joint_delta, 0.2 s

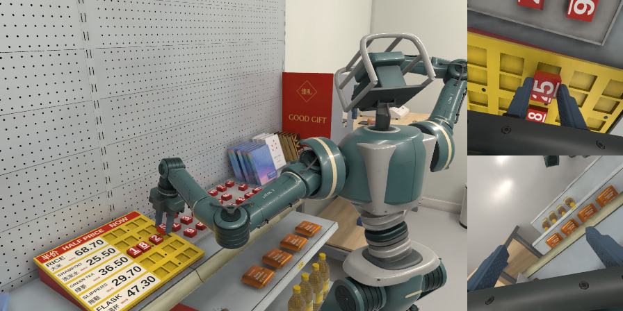R joints -17 136 49 105 139 -97 46, 347 -231 1262, 0 0 -100, 0 100 0, 110. L joints 123 115 -108 103 -109 94 -71, 272 629 1005, 16 18 -97, -83 -50 -23, 35. Torso joints 425. Base. Camera -777 798 1561, 89 -35 -30, -38 -92 -4

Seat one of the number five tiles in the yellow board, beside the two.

L492499479500498472508490 B500500500
